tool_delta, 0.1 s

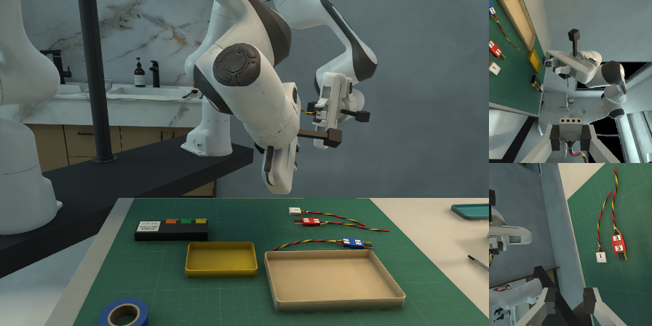R 111 218 631, 43 67 61, -14 71 -69, 29. L 196 164 809, -58 0 -81, 0 -100 0, 20. Camera 370, 2 35 94, 100 -5 0

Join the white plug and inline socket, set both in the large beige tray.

R500502520485495493500 L500500495500500500480
